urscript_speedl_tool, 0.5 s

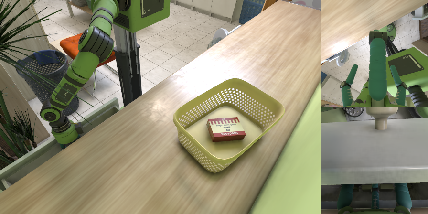R -340 737 429, 13 99 -11, 22 8 97, 55. L 183 190 886, 0 100 0, -67 0 -74, 102. Camera 1533, 1 73 68, 100 -2 0

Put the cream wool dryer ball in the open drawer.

speedl(in_tool([-0.001, 0.000, 0.032, 0.00, 0.00, 0.00]), a=5) # right
rq_move(127) # right
speedl(in_tool([0.000, 0.000, 0.000, 0.00, 0.00, 0.00]), a=5) # left
rq_move(0) # left
